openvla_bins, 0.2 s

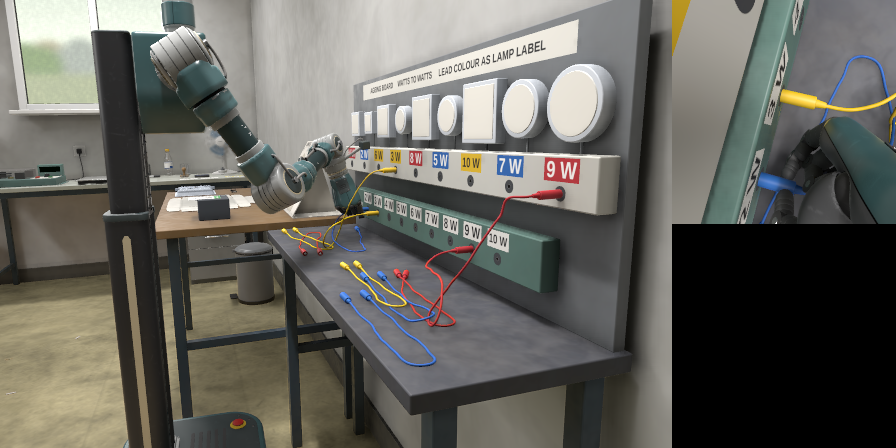R 75 -37 1482, 34 54 77, 18 76 -62, 2, tips 15 35 106, 18 58 108, 6 45 62, -10 43 56, -22 42 51. Base. Camera 1085, -3 -98 -18

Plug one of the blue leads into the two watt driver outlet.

128 128 128 128 128 128 11 128 126 128 128 130 128 128 128 128 128 128 128 128 128 128 128 128 128
